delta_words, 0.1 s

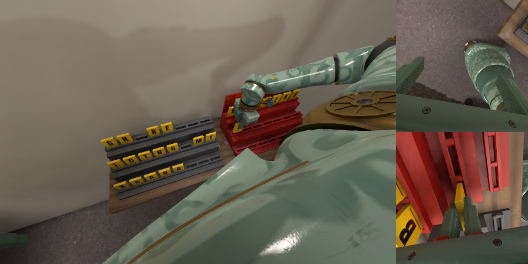R 190 526 392, 0 100 0, 32 0 -95, 8. L -427 386 -57, 0 100 0, 79 0 62, 110. Base. Head -38 56. Camera 1455, 0 83 56, 100 0 0

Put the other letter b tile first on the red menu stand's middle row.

R down 2 close 8 L right 0 B500500500
